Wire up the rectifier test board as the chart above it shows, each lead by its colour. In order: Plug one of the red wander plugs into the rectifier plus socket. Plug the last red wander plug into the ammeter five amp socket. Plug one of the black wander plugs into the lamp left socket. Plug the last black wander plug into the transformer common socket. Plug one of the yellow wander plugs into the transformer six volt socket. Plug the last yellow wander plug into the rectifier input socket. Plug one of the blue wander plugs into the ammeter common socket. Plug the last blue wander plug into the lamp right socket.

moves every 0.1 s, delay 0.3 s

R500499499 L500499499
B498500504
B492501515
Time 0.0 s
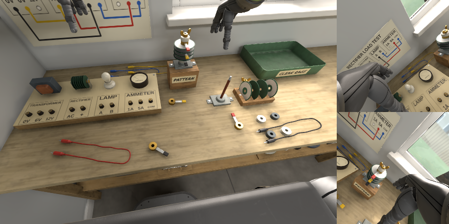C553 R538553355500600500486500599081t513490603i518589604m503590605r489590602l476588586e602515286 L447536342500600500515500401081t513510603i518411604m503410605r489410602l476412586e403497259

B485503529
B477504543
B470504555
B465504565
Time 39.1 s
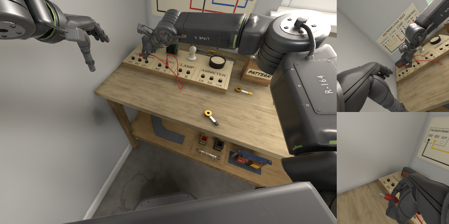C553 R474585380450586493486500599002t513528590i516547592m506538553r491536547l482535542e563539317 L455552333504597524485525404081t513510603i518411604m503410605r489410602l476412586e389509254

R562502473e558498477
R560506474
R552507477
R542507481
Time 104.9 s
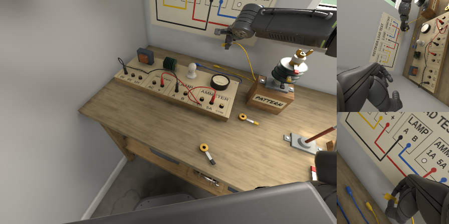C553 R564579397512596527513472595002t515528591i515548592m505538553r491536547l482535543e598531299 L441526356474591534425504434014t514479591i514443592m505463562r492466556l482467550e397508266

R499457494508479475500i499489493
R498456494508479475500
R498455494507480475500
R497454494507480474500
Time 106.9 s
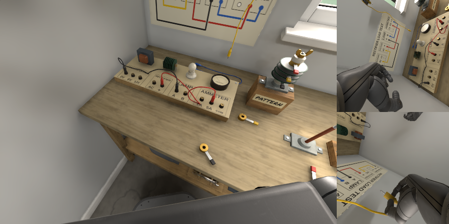C553 R558486384517535592402500518002t516529591i515547592m505538553r491536546l482536542e599509284 L441527356474591534425504434014t514479591i514443592m505463562r492466556l482467550e397508266

R461488432500489500500
R459493433500485500500
R459499433499480500500e510507495
R458506435499476500500
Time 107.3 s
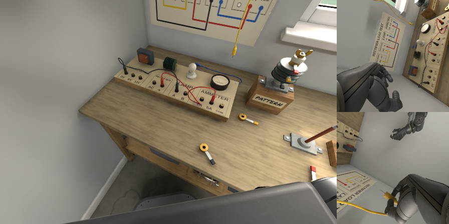C553 R546476363506534594400501506002t516529591i515547592m505538553r491536546l482536542e602506277 L441527356474591534425504434014t514479591i514443592m505463562r492466556l482467550e397508266

R457515438499474500500
R456524442499476500500
R455533447499480500500
R456545455499485500500e509512499
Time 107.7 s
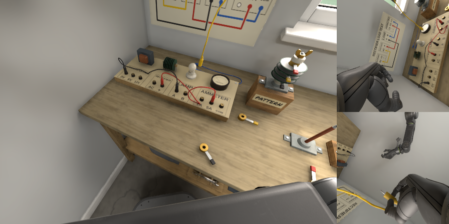C553 R531476342485534593401501484002t516529591i515547592m505538553r491536546l482536542e605509275 L441527356474591534425504434014t514479591i514443592m505463562r492466556l482467550e397508266

R459555464499490500500e509512498
R465566478e510514499
R472572491e508516503
R477576504e506516507
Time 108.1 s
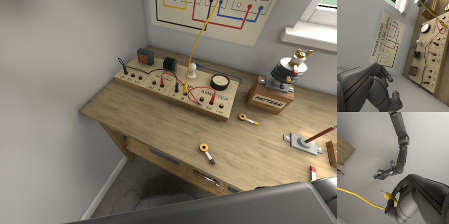C553 R516487325466534588407501463002t516529591i515547592m505538553r491536546l482536542e608513275 L441527356474591534425504434014t514479591i514443592m505463562r492466556l482467550e397508266

R479575514e501513512
R476571522e494508519
R472567528e485503526
R467563533
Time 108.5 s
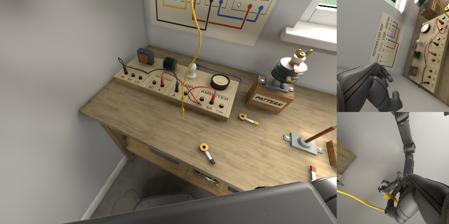C553 R507510323464534587408500461002t516529591i515547592m505538553r491536546l482536542e610517277 L441526356474591534425504434014t514479591i514443592m505463562r492466556l482467550e397508267

R464559537
R462555540
R461553542
R460552543501502500500
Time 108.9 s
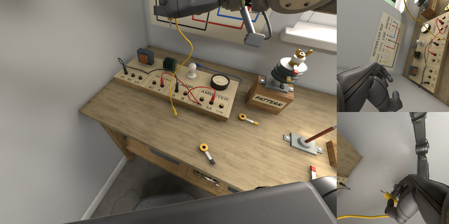C553 R497532333463535586408500461002t516529591i515547592m505538553r491536546l482536542e604519287 L441527356474591534425504434014t514479591i514443592m505463562r492466556l482467550e397508266

R459552544501505500500
R458551544501509500500
R458551544501513501500
R458551543501518501500
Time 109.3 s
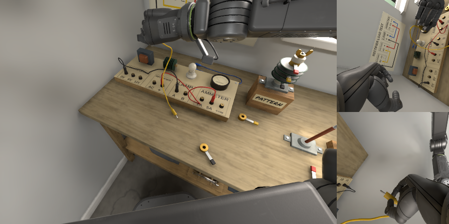C553 R485550348464535586408501461002t516529591i515547592m505538553r491536546l482536542e591528303 L441527356474591534425504434014t514479591i514443592m505463562r492466556l482467550e397508266

R458551543501522501500
R459552543501525501500
R462554543501525501500
R468558542501522501500e435547505
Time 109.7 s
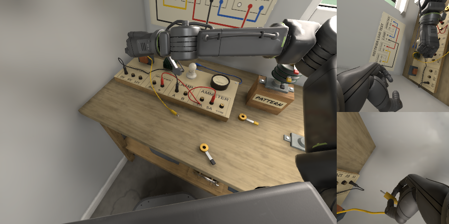C553 R471567362477535591403501475002t516529591i515547592m505538553r491536546l482536542e573545315 L441527356474591534425504433014t514479591i514443592m505463562r492466556l482467550e397508266

R475561539500518500500
R484557534500513500500t501521486
R492549527501509500500
R498533517
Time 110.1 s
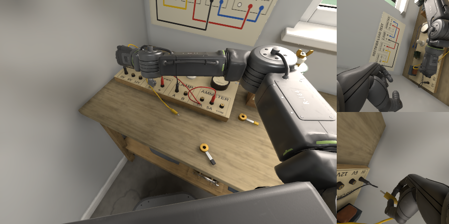C553 R460585377501535594400500501002t516529591i515547592m505538553r491536546l482536542e552561318 L441527356474591534425504433014t514479591i514443592m505463562r492466556l482467550e398508266

hold
R502505502500501500500
Rt501517489i504482487m500500499
Rt500512493i503487491
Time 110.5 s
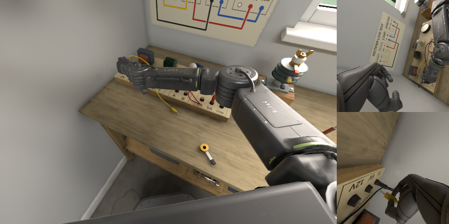C553 R457601386510534593401501510001t515529591i515548592m505538553r491536546l482536542e544570316 L441527356474591534425504434014t514479591i514443592m505463562r492466556l482467550e398508266

R501499500t500510495i502489493
hold
hold
hold
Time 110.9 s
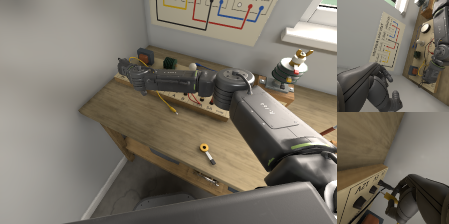C553 R457602386510535593401501511002t514528591i515548593m505538552r491536546l482536542e544570317 L441527356474591534425504434014t514479591i514443592m505463562r492466556l482467550e398508266

hold
hold
R501499500496500502500t503511494i498490494m500500501
R501500500492500504500
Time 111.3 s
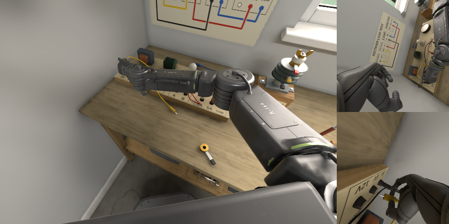C553 R457602386510535593401501511002t513528591i519547592m505538552r491536546l482536542e544570316 L441527356474591534425504434014t514479591i514443592m505463562r492466556l482467550e398508266

R502500501489500506500
R502500500489500507500
R502499500492500505500
hold
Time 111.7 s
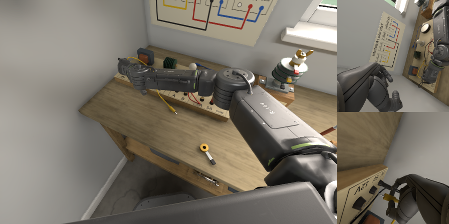C553 R457602386510540591401499511002t513528591i519547593m505538553r491536546l482536542e544569317 L441527356474591534425504434014t514479591i514443592m505463562r492466556l482467550e398508266

hold
Rt504511494i498489493
hold
hold
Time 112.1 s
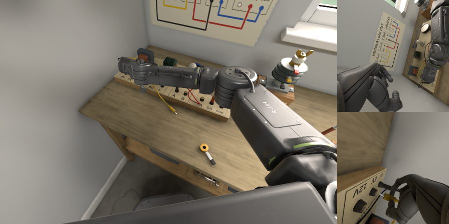C553 R457602386507548587401495511002t513528591i519547593m505538553r491536546l482536542e545568317 L441527356474591534425504434014t514479591i514443592m505463562r492466556l482467550e398508266

hold
hold
R502500500
R503500500
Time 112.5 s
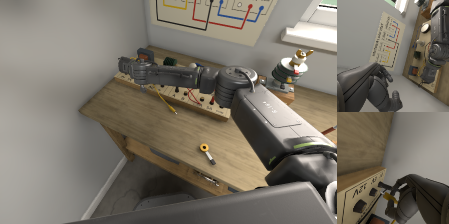C553 R457602386507548587401495511002t515528591i518547592m505538553r491536546l482536542e545568317 L441527356474591534425504434014t514479591i514443592m505463562r492466556l482467550e398508266

hold
R502499499
hold
hold
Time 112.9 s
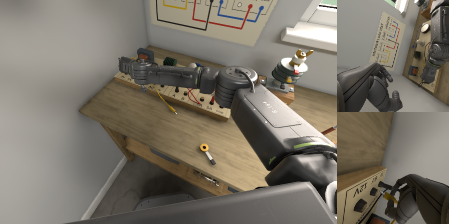C553 R457602387507548587401495511002t515528591i518547592m505538553r491536546l482536542e545568317 L441527356474591534425504434014t514479591i514443592m505463562r492466556l482467550e398508266

R501499499502500497500
R501499499504500494500
R501499499505500492500
R501498499505500492500
R501498499504500494500t503512494
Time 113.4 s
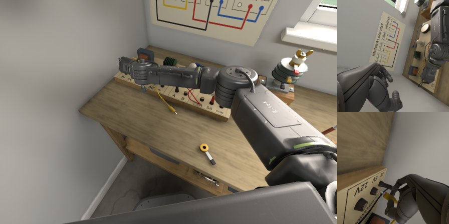C553 R457602387509546588401497511002t515528591i518547592m505538553r491536546l482536542e544568317 L441527356474591534425504434014t514479591i514443592m505463562r492466556l482467550e398508266

R501499499
hold
hold
hold
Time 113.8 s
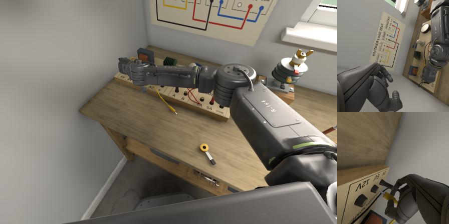C553 R457602387512541590401504511002t515528591i518547593m505538553r491536546l482536542e543567317 L441527356474591534425504434014t514479591i514443592m505463562r492466556l482467550e398508266

hold
R501500499499500500500
R501501499498500499500
R501503499497500499500
R501504499498500499500
R501506498
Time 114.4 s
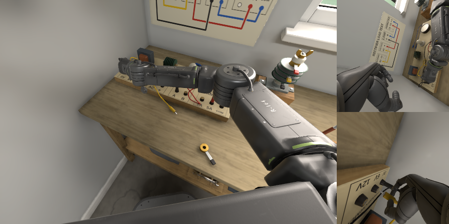C553 R458602387512542590401505511002t516528591i518547593m505538553r491536546l482536542e543567317 L441527356474591534425504434014t514479591i514443592m505463562r492466556l482467550e398508266

R501507498e496501500
R501506499
hold
hold
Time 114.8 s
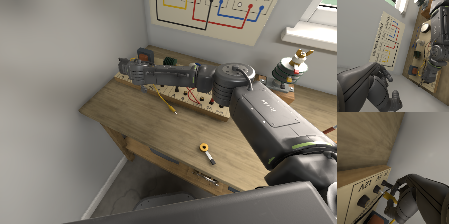C553 R458604387512543589401506511002t516528591i518547593m505538553r491536546l482536542e542567317 L441527356474591534425504434014t514479591i514443592m505463562r492466556l482467550e398508266

hold
Rt504512494
hold
R501500499t504514493i500487492
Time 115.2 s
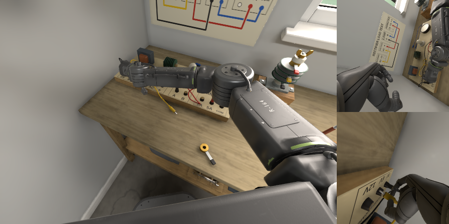C553 R458605387512543589401506511002t516528591i518547593m505538553r491536546l482536542e542567317 L441527356474591534425504434014t514479591i514443592m505463562r492466556l482467550e398508266

R500502499
R500504499500500502500
R501505499500500504500t502514492i502489493
R502506500501500507500
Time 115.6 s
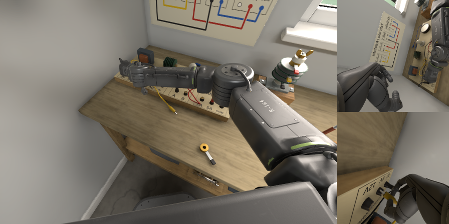C553 R457606387512543589401506511002t518528591i516547592m505538553r491536546l482536542e542567317 L441527356474591534425504434014t514479591i514443592m505463562r492466556l482467550e398508266

R503506500501500508500t500514492
R503508500501500507500t500516491i503487492
R502509500t502519489i504484489
R502509500t503521487i505482487
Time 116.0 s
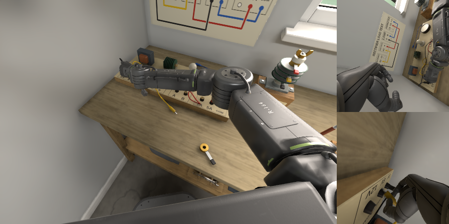C553 R457607387510543590401500511002t518528591i515547592m505538553r491536546l482536542e543570317 L441526356474591534425504434014t514479591i514443592m505463562r492466556l482467550e398508266

Rt504522485i505479485
Rt503524484i506477482
Rt503525483i506476480
hold
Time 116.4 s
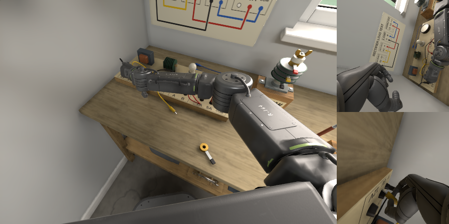C553 R457608387508543590401496511001t516529590i515548592m505538553r491536546l482536542e544572317 L441527356474590534425504434014t514479591i514443592m505463562r492466556l482467550e398508267

Rt504524483
hold
hold
R502500500500500500500
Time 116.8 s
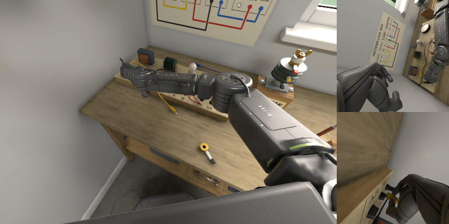C553 R457608387508543590401496511000t513530590i515548592m505538553r491536546l482536542e544573317 L441527356474591534425504434014t514479591i514443592m505463562r492466556l482467550e398508267

R501494499
R501489499
R501486499501500500500
R501487500504500500500t505522484i506477481
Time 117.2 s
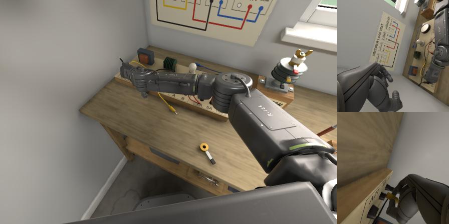C553 R457608386508544590401496511000t513530590i515548592m505538553r491536546l482536542e544572316 L441527356474591534425504434014t514479591i514443592m505463562r492466556l482467550e398508267

R502491502508500500500t504518489i505480486m500500499
R502495505511500500500t502514492i503484490m500501498r500501499
R503497506512500499500t501511494i503486492m500501499
R502498505
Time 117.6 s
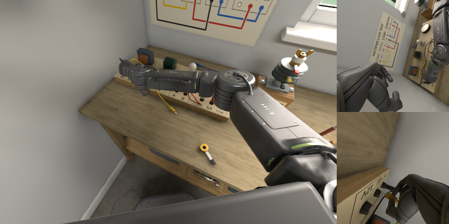C553 R457604387508541591401496511001t515530590i515548592m505538553r491536546l482536542e544571316 L441526356474591534425504434014t514479591i514443592m505463562r492466556l482467550e398508266

R502498502505500500500m500499501r500500501
hold
hold
hold
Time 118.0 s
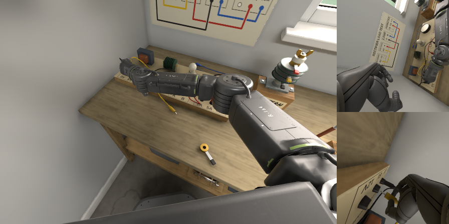C553 R457603389508531595401495510002t515529591i515548593m505538552r492537546l482536542e544574315 L441527356474591534425504434014t514479591i514443592m505463562r492466556l482467550e398508266

hold
hold
R501500498
R501501497
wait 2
R501501498
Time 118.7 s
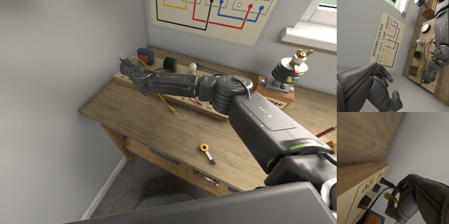C553 R458603388508530595401495510002t515528591i515548593m505538552r492537547l482536542e544575315 L441527356474591534425504434014t514479591i514443592m505463562r492466556l482467550e398508266

R501503499
R501505499
R500506499
R500506499
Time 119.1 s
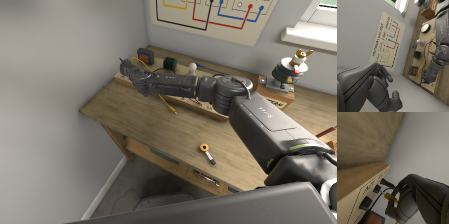C553 R458604388508530595401495510002t515528591i515548593m505538552r492537547l482536542e545575315 L441527356474591534425504434014t514479591i514443592m505463562r492466556l482467550e398508266

R501505499t502514492i503486491
R501498499t503517490i504484488
hold
hold
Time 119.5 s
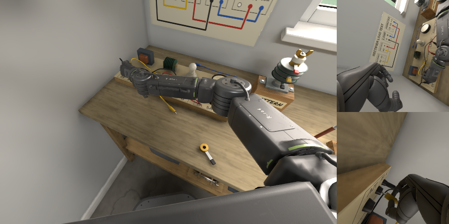C553 R457605388508530595401495510002t513529590i515548593m505538552r492537547l482536542e544576315 L441526356474591534425504434014t514479591i514443592m505463562r492466556l482467550e398508266

hold
R501499499
hold
Rt502513493i503487492
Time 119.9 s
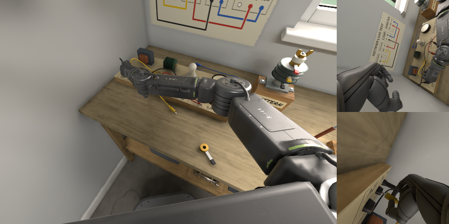C553 R457605388508531595401495510002t514529590i515548592m505538552r492537547l482536542e544576315 L441527356474591534425504434014t514479591i514443592m505463562r492466556l482467550e398508266

R501501499
R502503497
R502505496500500501500i503486491
R503508496500500504500t503516491i504484489
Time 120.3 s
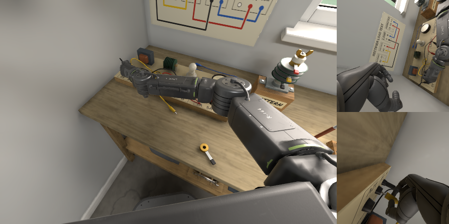C553 R457605388508530595401495510002t514529590i515548592m505538552r492537547l482536542e544576315 L441527356474591534425504434014t514479591i514443592m505463562r492466556l482467550e398508266

R504509498500500505500t504519489i504481487
R504510499500500505500t504521486i505480484
R504511499500500502500t505523484i505478482
R503513500500500497500t506524482i506476479
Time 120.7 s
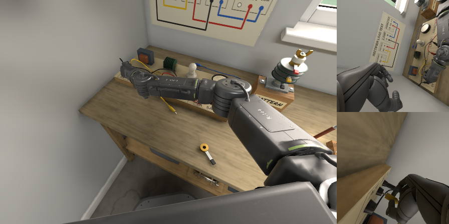C553 R458606387507531595401493510001t513529590i515548592m505538552r492537547l482536542e545578314 L441527356474591534425504434014t514479591i514443592m505463562r492466556l482467550e398508266

R503513500500500494500
Rt507523483
hold
hold
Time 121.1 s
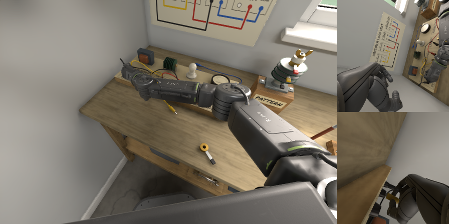C553 R458608387507530595401491510000t512530590i515549593m505538552r492537547l482536542e545580314 L441527356474591534425504434014t514479591i514443592m505463562r492466556l482467550e398508267

R502503500t506520487i505477483
R501499499500500500500t502509495i502489494
R501498499t500499500i500499500
Ri500501500
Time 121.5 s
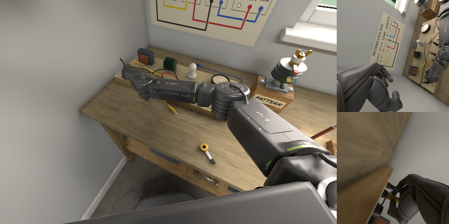C553 R458608388508530595401494510000t511531590i515549593m505538552r492537547l482536542e544579315 L441527356474591534425504434014t514479591i514443592m505463562r492466556l482467550e398508267

Rt500498500i500502500
Rt500498500
Rt500495500i499504499
R501498499t501491501i499508498m500499505r500500503l500498502
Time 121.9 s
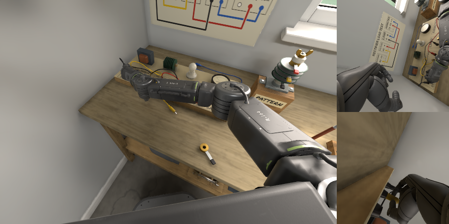C553 R458608387508530595401494510004t511529590i515552593m505538552r492537547l482536542e545579314 L441527356474591534425504434014t514479591i514443592m505463562r492466556l482467550e398508266

R501496494t502494501i499508498m500499507r500498505l501498505
R501490487499501502500i499504499m500499507r500498506l500499503
R505473480493504509500t502500500i500500501m500500505r500499503l500499502
R511455475486508518500t501500500i500498501m500500503r500500502l500499504e521486506
R520442476481511524500r500500502
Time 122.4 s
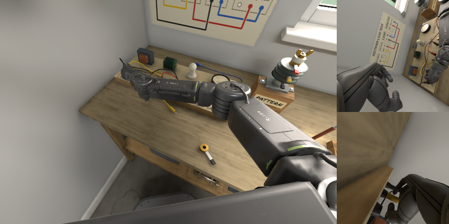C553 R458607386507530595401494510014t513521591i514559591m505536558r492535551l482534545e546579314 L441527356474591534425504434014t514479591i514443592m505463562r492466556l482467550e398508266

R527438478478513526500m500500501
R537439484477514526500
R545442490476515526500r500499501 L504502498
R554448497476516525500e538483499 L516518496499500498500
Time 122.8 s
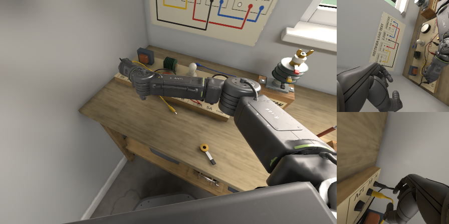C553 R461594378508546589405477520014t514521591i514558592m505536561r492535554l482533549e554574316 L441526356475591534425504434014t514479591i514443592m505463562r492466556l482467550e398508266

R561455504476517525500e541485496 L530535493497500496500
R566465511476519524500e540487494 L541549491493500492500
R570473518477520523500 L545555490490500489500
R573482523477521522500 L546557490488500486500
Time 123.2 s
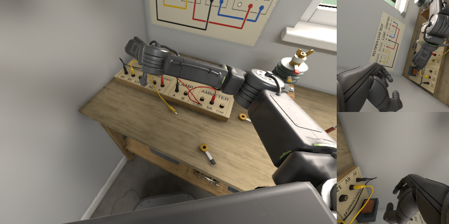C553 R476576375505570572420460544013t514521591i514558592m505536562r492534555l482533550e566569316 L444529355475591533425504433014t514479591i514443592m505463562r492466556l482467550e397508267

R574490527478522522500 L544557490488500485500e505516521
R574499530479523522500 L544558489487500485500e507517522
R573507533480525521500 L543558489487500485500e508518523
R571517534481526520500 L542559489487500485500
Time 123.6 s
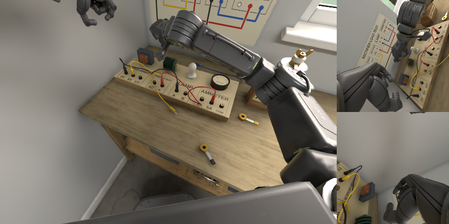C553 R498569380498586550444457571013t514521591i514558592m505536562r492534555l482533550e579566312 L458547352487596523426506433014t514479591i514443592m505463562r492466556l482467550e398513272

R568524536483527520500 L542559490488500485500
R563534536484528520500 L540560491488500485500
R558541536486528520500 L540561490488500485500e513533527
R552550534487529520500 L538562490488499485500e514536526
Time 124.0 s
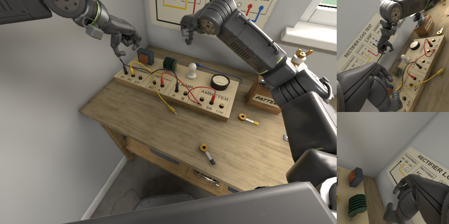C553 R522572391486594531477466591013t514521591i514558592m505536562r492534555l482533550e586568309 L473567349503600508427508432014t514479591i514443592m505463562r492466556l482467550e401519279

R545557532489530520500 L537562490488499485500e516540526
R535564529490530521500 L535564491488500485500e514549524
R526569525492529520500 L531564492488500486500
R516566519494523517500 L524558493491500489500
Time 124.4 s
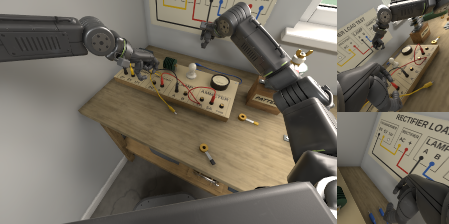C553 R541586402472594521514482597013t514521591i514558592m505536562r492534555l482533550e586573307 L487588345519598495429510430014t514479591i514443592m505463562r492466556l482467550e405530288

R508557514497516511500 L516548494495499493500
R502538507499509506500 L509530496
hold
R498506499500501500500 L501504498500500499500
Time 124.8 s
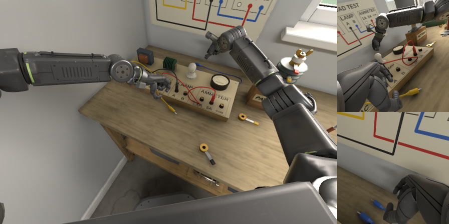C553 R549607411458588523545498589013t514521591i514558592m505536562r492534555l482533550e580580307 L497608343533593482431511429014t514479591i514443592m505463562r492466556l482467550e409546294

hold
hold
hold
hold
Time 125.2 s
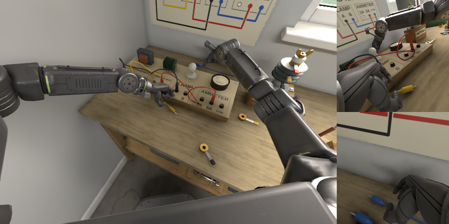C553 R549615412456586525550500587013t514521591i514558592m505536562r492534555l482533550e577582308 L499614342535592481431512428014t514479591i514443592m505463562r492466556l482467550e410549294

hold
hold
R498498499
hold
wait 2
